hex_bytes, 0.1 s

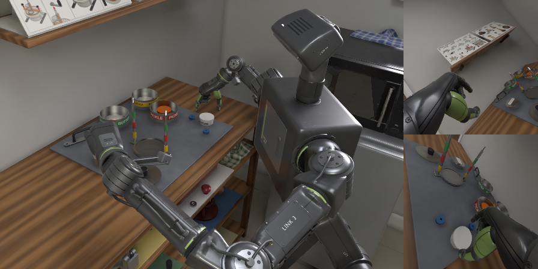R 65 851 1456, -1 100 1, -99 -1 -14, 49, tips 15 3 124, 15 90 126, 6 44 74, -10 40 66, -22 39 59. L -210 590 814, -30 71 64, 30 71 -64, 23, tips 15 -20 125, 15 -74 125, 6 -43 74, -9 -40 66, -21 -39 60. Base. Camera 933, 3 56 83, 100 -5 0

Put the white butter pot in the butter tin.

7FE7F880280C80781F7CB800800800800800800800800800800800800800800800800800800800800800C19800800800800800800800800800800800800800800800800800800
